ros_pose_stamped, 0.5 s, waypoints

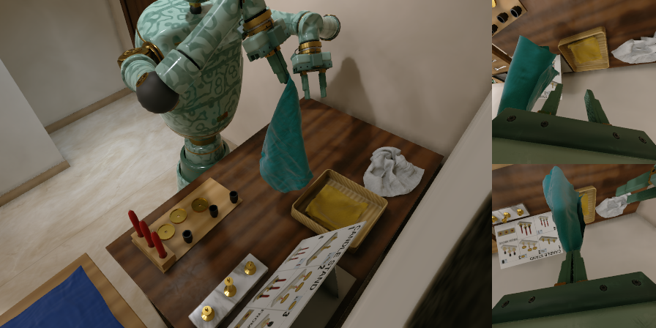R 501 -92 500, 51 11 -85, -5 99 9, 2. L 495 91 354, 52 -39 -76, 57 82 -3, 42. Base. Camera 897 -651 897, -48 50 -72, 74 67 -2
right_pose: {position: {x: 0.5006, y: -0.0915, z: 0.4996}, orientation: {x: -0.013, y: 0.962, z: 0.053, w: 0.268}}
right_gripper: {position: 0.0017}
left_pose: {position: {x: 0.4948, y: 0.0911, z: 0.3542}, orientation: {x: 0.272, y: 0.898, z: -0.117, w: 0.324}}
left_gripper: {position: 0.0422}
base: {forward: 0.0000, left: 0.0000, turn_left: 0.000}

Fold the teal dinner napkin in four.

right_pose: {position: {x: 0.5007, y: -0.0916, z: 0.4996}, orientation: {x: -0.012, y: 0.962, z: 0.052, w: 0.268}}
right_gripper: {position: 0.0000}
left_pose: {position: {x: 0.4756, y: 0.0700, z: 0.3005}, orientation: {x: 0.316, y: 0.815, z: -0.176, w: 0.453}}
